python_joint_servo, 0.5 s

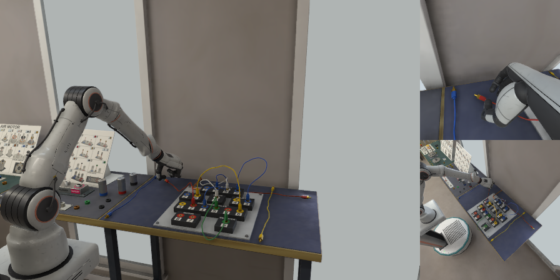R joints 6 36 95 129 -11 -87, 812 -68 879, 24 22 -94, 77 -63 5, 11, tips 25 43 155, 25 90 157, 9 61 105, -14 57 94, -31 55 85. Torso joints 500. Base. Camera -541 -717 1477, 92 28 -26, 29 -96 -2
arm.servo_j([0.099, 0.630, 1.657, 2.254, -0.195, -1.524])
arm.gripper.move(0.011)
arm.move_thumb(0.025, 0.043, 0.155)
arm.move_index(0.025, 0.090, 0.157)
arm.move_middle(0.009, 0.061, 0.105)
arm.move_ring(-0.014, 0.057, 0.094)
arm.move_little(-0.031, 0.055, 0.085)
torso.move(0.500)
base.move(0.000, 0.000, 0.000)

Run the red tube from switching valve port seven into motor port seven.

arm.servo_j([0.074, 0.703, 1.621, 2.017, -0.191, -1.267])
arm.gripper.move(0.012)
arm.move_ring(-0.014, 0.057, 0.093)
arm.move_little(-0.030, 0.055, 0.085)
